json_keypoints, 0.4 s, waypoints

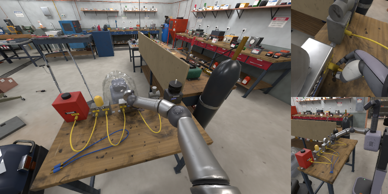R 670 -80 53, 53 30 -80, -10 -91 -40, 8, tips 10 26 104, 13 55 106, 5 38 53, -9 36 47. Base. Camera 135 -20 615, 75 -17 -64, -22 -98 0
{"arm": {"points": [607.0, -115.5, 148.6, 671.7, -67.2, 58.8, 669.1, -92.5, 47.6], "thumb": [10.4, 26.4, 103.7], "index": [12.5, 55.4, 105.7], "middle": [5.0, 38.2, 52.9], "ring": [-9.1, 36.1, 47.0]}, "base": [0.0, 0.0, 0.000]}

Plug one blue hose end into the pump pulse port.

{"arm": {"points": [607.0, -116.5, 148.3, 672.2, -65.5, 59.8, 669.0, -96.1, 46.2], "thumb": [11.5, 20.8, 104.8], "index": [12.0, 57.1, 105.6], "middle": [5.0, 36.3, 60.9], "ring": [-8.1, 33.9, 53.4]}, "base": [0.1, 0.4, 0.000]}
